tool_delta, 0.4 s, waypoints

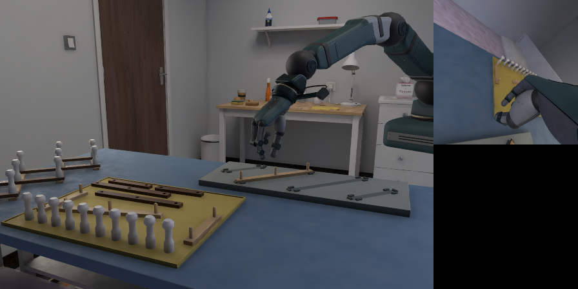R 123 219 876, 0 100 0, -85 0 -53, 8, tips 15 31 124, 15 63 126, 6 44 74. Base. Camera 1127, 0 22 98, 100 1 0

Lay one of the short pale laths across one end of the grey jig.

R500500500500500500499t500500500i500501500m500500500 B536501522
